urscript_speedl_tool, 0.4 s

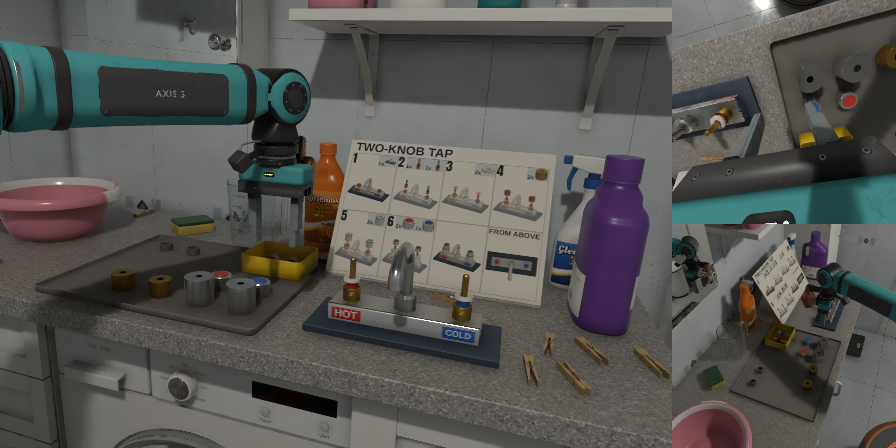R -90 246 814, 0 100 0, -95 0 32, 57. Camera 381, 1 26 97, 100 -4 0

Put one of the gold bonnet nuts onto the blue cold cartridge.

speedl(in_tool([0.029, 0.283, 0.049, 0.00, 0.00, 0.00]), a=5)
rq_move(122)
